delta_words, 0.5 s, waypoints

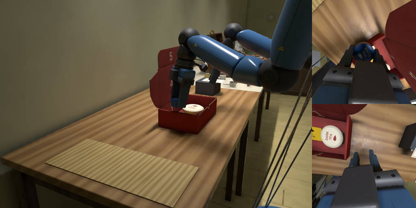R 256 257 1128, -30 94 16, 16 -12 98, 32. L 76 277 868, -17 98 -6, -31 0 95, 59. Base. Camera 396, -1 31 95, 100 2 0

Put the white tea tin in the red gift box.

R right 0 L right 31 down 52 away 71 cw 2 close 2 B500500500
